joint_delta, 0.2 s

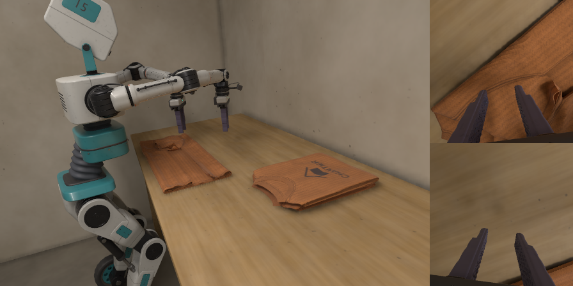R joints 97 14 -103 49 -78 86 -104, 612 -145 883, 0 0 -100, -67 -75 1, 46. L joints 101 15 -102 92 -79 80 -147, 447 18 884, 1 0 -100, -67 -74 0, 46. Torso joints 307. Base. Camera -162 -1311 1284, 49 81 -32, 83 -54 -10

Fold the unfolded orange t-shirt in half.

R501498500501500501502500 L500501500501500500500500 B496500544
